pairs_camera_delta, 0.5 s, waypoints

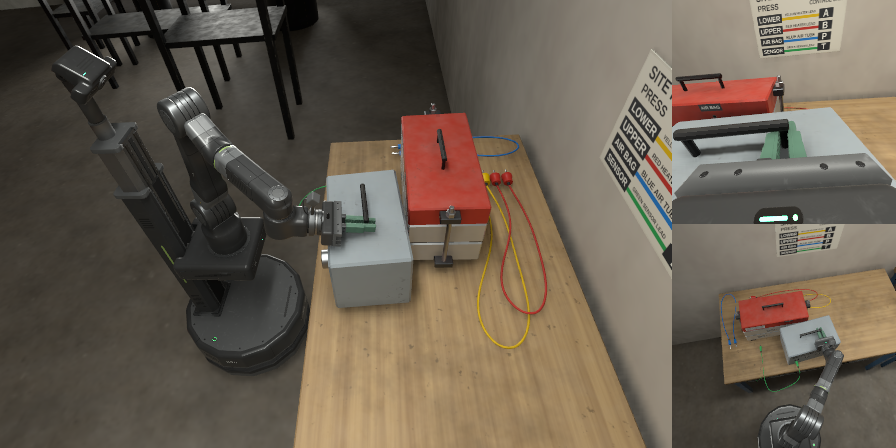R 85 2 986, 100 5 5, 0 74 -67, 10. Base. Camera 1800, -10 -67 -73

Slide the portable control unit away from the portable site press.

position x=-10 y=-15 z=-5 rotation rx=-0.3 ry=-3.2 rz=-5.6 grip=-10 | base forward=+0 left=+0 turn_left=+0.0
